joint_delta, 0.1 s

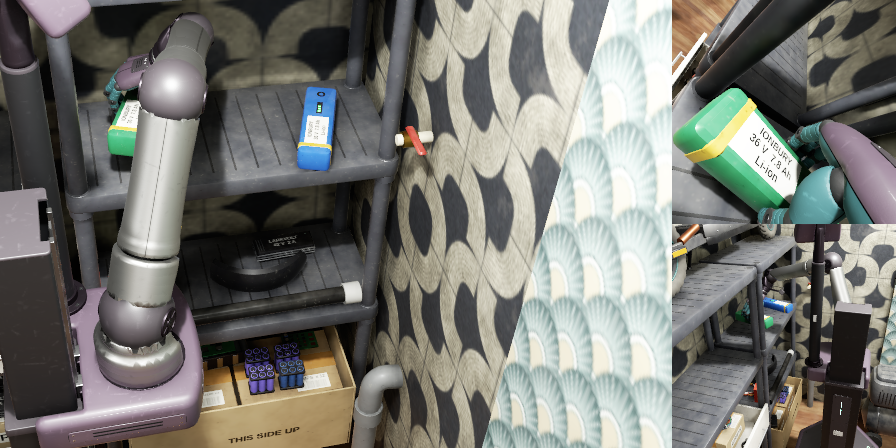R joints -56 26 20 84 33 61 -107, 124 526 548, 7 24 -97, -95 30 0, 60, tips 17 13 125, 21 88 126, 4 88 126, -12 88 122, -28 103 103. Torso joints 630. Camera 19 -1063 1706, 23 70 -67, 96 -25 7

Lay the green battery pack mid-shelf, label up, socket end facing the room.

R510430482572522428573485t498538489i499478498m500488498r500495500
